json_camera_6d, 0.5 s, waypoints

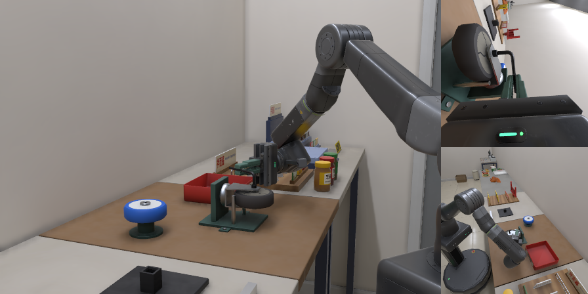R 51 57 1139, -73 12 -67, -1 -99 -16, 6. Base. Camera 375, -1 -99 -17
{"arm": {"position": [0.051, 0.057, 1.139], "rotation": [0.680, 0.113, -0.724, -0.010, -0.987, -0.163], "gripper": 0.006}, "base": [0.000, 0.000, 0.000]}

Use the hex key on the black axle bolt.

{"arm": {"position": [0.050, 0.058, 1.138], "rotation": [0.684, 0.115, -0.721, -0.008, -0.986, -0.165], "gripper": 0.000}, "base": [0.000, 0.000, 0.000]}
